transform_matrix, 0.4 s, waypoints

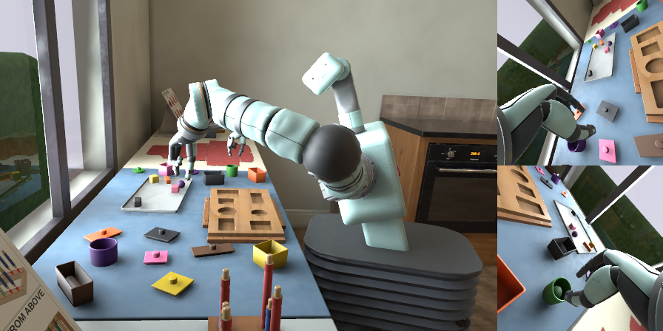R 571 -302 894, 5 6 -100, 65 75 7, 18, tips 13 18 104, 12 61 105, 6 36 62. L 485 350 997, 0 0 -100, -89 46 0, 16, tips 13 -19 104, 13 -60 105, 5 -37 62. Base. Camera 113 1103 1247, 26 -93 -26, -96 -29 5
right matrix: -0.755 0.653 0.048 0.571 0.655 0.753 0.056 -0.302 0.000 0.074 -0.997 0.894; gripper: 0.018; thumb: 0.013 0.018 0.104; index: 0.012 0.061 0.105; middle: 0.006 0.036 0.062
left matrix: -0.461 -0.887 0.000 0.485 -0.887 0.461 0.004 0.350 -0.003 0.002 -1.000 0.997; gripper: 0.016; thumb: 0.013 -0.019 0.104; index: 0.013 -0.060 0.105; middle: 0.005 -0.037 0.062
base: 0.000 0.000 0.000

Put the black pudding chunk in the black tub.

right matrix: -0.531 0.847 0.004 0.489 0.847 0.531 0.006 -0.340 0.003 0.007 -1.000 0.965; middle: 0.006 0.037 0.062
left matrix: -0.007 -1.000 -0.005 0.600 -1.000 0.007 0.001 0.257 -0.001 0.005 -1.000 0.934; gripper: 0.024; thumb: 0.013 -0.014 0.104; index: 0.013 -0.065 0.105; middle: 0.005 -0.037 0.063
